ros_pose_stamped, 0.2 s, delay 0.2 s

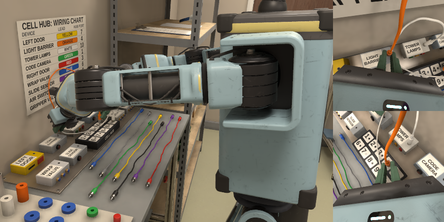R 609 -92 70, 17 62 -77, 96 -28 -1, 12. L 667 93 69, 61 -18 -77, -29 -96 0, 12. Base. Camera -64 846 546, 35 -86 -36, -91 -40 6
right_pose: {position: {x: 0.6087, y: -0.0921, z: 0.0701}, orientation: {x: -0.752, y: -0.564, z: -0.271, w: 0.208}}
right_gripper: {position: 0.0123}
left_pose: {position: {x: 0.6673, y: 0.0930, z: 0.0693}, orientation: {x: 0.931, y: -0.137, z: 0.336, w: 0.048}}
left_gripper: {position: 0.0123}
base: {forward: 0.0000, left: 0.0000, turn_left: 0.000}

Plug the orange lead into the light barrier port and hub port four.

right_pose: {position: {x: 0.6088, y: -0.0913, z: 0.0562}, orientation: {x: -0.752, y: -0.564, z: -0.272, w: 0.208}}
right_gripper: {position: 0.0004}
left_pose: {position: {x: 0.6670, y: 0.0925, z: 0.0559}, orientation: {x: 0.930, y: -0.137, z: 0.337, w: 0.048}}
left_gripper: {position: 0.0004}
base: {forward: -0.0001, left: 0.0000, turn_left: 0.000}
